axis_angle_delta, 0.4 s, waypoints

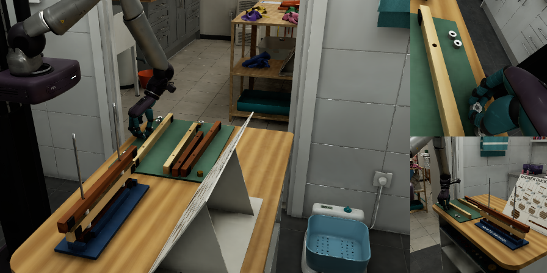R 404 105 24, 9 -7 -99, -64 -76 0, 7, tips 15 35 124, 24 55 125, 6 60 125, -10 40 61, -21 40 55. Base. Camera 1011 -1160 689, -26 86 -44, 96 28 0

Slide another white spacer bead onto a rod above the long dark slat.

position: 0.0 0.0 1.1; gripper: 0.0; thumb: 0.1 1.2 -0.4; index: -0.1 -0.4 -0.1; middle: 0.0 -0.7 -0.3; ring: 0.0 0.1 -0.3; little: 0.0 0.1 -0.2
base: 0.0 0.0 0.0
